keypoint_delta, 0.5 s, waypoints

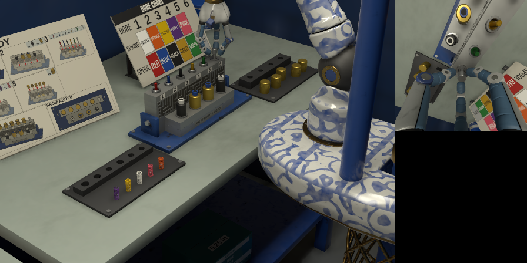R 45 775 1752, 1 100 0, -79 1 62, 24, tips 0 -20 147, 18 10 147, -18 10 147. Base. Camera 938, 0 52 86, 100 1 0

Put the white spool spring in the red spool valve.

R489464473496500502503500496t500501500i500500500m501500500 B500499500
